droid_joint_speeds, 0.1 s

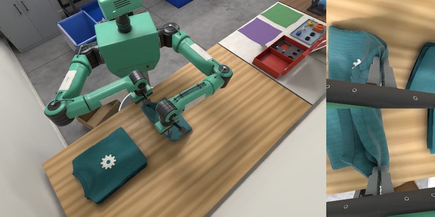R joints 99 21 -88 123 -81 92 80, 395 -18 989, 1 -3 -100, 38 -93 3, 4. L joints 87 24 -76 93 88 -100 -90, 599 57 990, 1 -4 -100, 37 -93 4, 5. Torso joints 577. Base. Camera 997 -22 1900, -51 9 -86, 29 95 -7

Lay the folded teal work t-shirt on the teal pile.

[-0.06, 0.21, 0.02, 0.04, 0.00, -0.04, -0.16, 1.00, 0.02, -0.20, -0.05, -0.22, 0.00, -0.07, 0.00, 1.00, 0.000, 0.000, 0.000, 0.00]
